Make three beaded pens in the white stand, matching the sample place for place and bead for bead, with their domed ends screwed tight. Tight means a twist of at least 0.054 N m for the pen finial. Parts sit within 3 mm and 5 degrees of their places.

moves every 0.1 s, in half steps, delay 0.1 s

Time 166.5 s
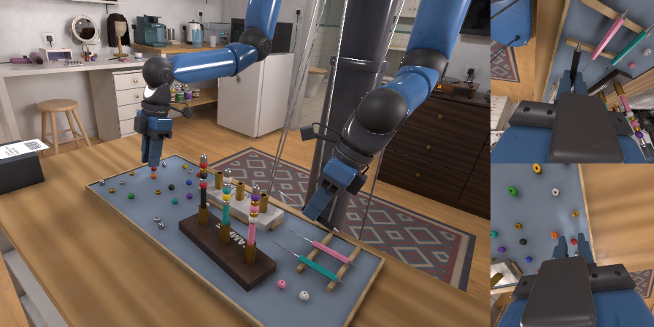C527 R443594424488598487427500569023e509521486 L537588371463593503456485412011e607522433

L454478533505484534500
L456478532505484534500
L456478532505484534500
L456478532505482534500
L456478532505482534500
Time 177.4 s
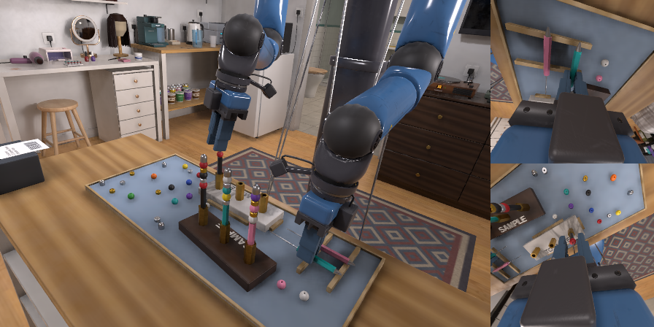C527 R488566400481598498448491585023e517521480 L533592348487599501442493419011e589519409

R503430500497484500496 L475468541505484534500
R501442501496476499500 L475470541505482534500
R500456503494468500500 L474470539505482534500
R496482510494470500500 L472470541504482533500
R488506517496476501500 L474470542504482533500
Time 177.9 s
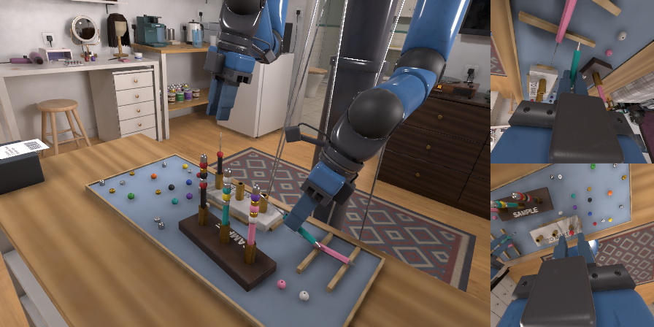C527 R488551400482598490431495572023e517521479 L526584358457590500460481410011e599522421

R480532525496478501500 L474470542505484534500
R474554536494478500500 L475470541505484534500
R468570542494476500500 L475470541505482534500
R465578545494474500500 L472470541504482533500
R464580549494472500500 L472470541504482533500
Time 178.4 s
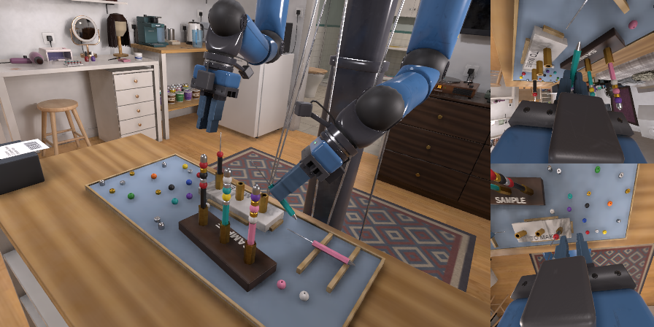C527 R481564409486597482416498555019e519522492 L518575369431573494483477404010e608522434

R464580549493472501500 L474470539504482533500
R465580548494474503500 L474470539504480533500
R465576545496474501500 L474468539502478531500
R471568539494478500500 L475468541502478531500
R478558529496482501500 L475468541502480531500
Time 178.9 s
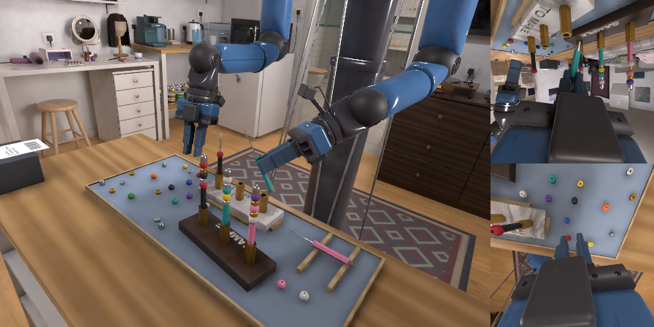C527 R471586421491596474405500532019e524522501 L511567380415550481509478403010e619520442

R490540515497486503500 L474470539502480531500
R497524506499492501500 L475472538501478533500
R500512503 L477480534502480534500
L481492527502482534500
L488506517501486530500
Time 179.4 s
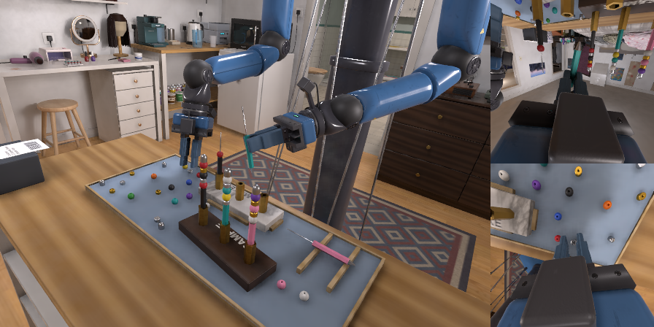C527 R469594424493596472403500523019e525522501 L504561389409523465533487406010e628518438

L493516510501490527500
R501500501 L496522507502494525500
L499524504502496523500
L499522504501500518500
L500518503501500510500
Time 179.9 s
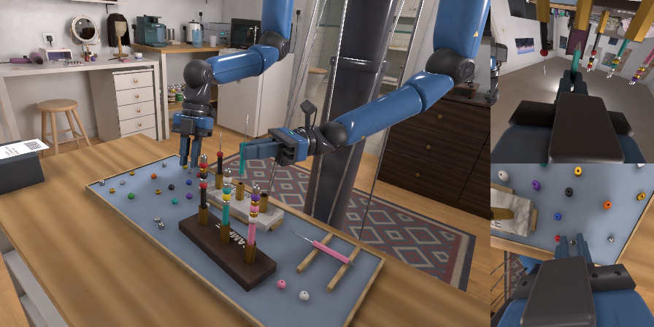C527 R469594424493596472403500523019e525522501 L503566391409502458542498409010e622520432

L501514501
L500506503500500500500
hold
hold
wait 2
L501490501501500499500
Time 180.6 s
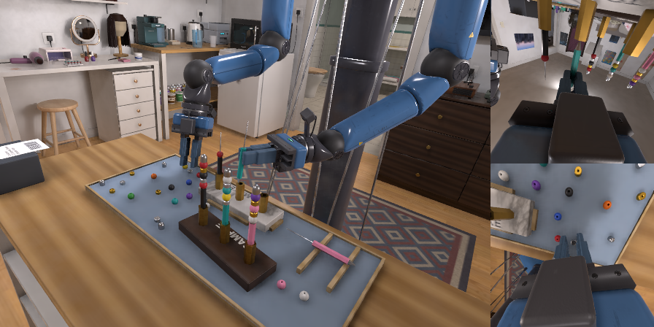C527 R469594424493596472403500523019e525522501 L502569391409500459541500409010e619521431

L501482501501500496500
L503482503501498496500
L503488503501498496500
L503502503501500496500
L500514503501500496500
